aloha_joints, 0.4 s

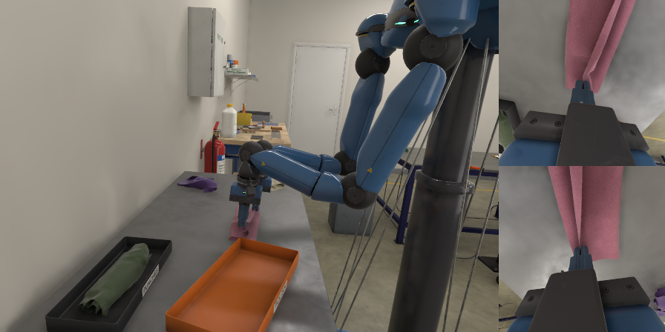R joints -10 2 101 -1 -100 -80, 457 -154 24, 6 0 -100, 100 0 6, 2. L joints -23 12 95 -2 -102 -68, 488 53 52, 7 0 -100, -100 0 -7, 2. Torso joints 756. Base. Camera 417 973 469, 6 -97 -24, -100 -8 5
[-0.393, 0.201, 1.653, -0.029, -1.789, -1.188, 0.02, -0.171, 0.037, 1.771, -0.013, -1.746, -1.403, 0.02, 0.756, 0.000, 0.000, 0.000]

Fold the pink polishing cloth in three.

[-0.396, 0.171, 1.622, -0.030, -1.729, -1.184, 0.03, -0.171, 0.037, 1.771, -0.014, -1.746, -1.403, 0.04, 0.756, 0.000, 0.000, 0.000]
